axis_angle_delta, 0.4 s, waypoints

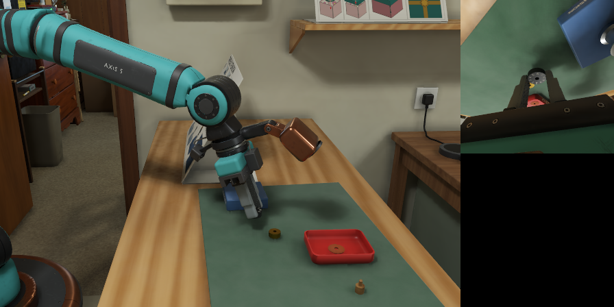R 818 -103 53, 35 -4 -94, 12 99 0, 30. Base. Camera 901 -863 450, -16 92 -35, 99 17 0

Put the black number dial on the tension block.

position: -1.4 4.4 7.7; rotation: 0.06 -0.09 0.99 3.8; gripper: 2.5
base: 0.0 0.0 0.0
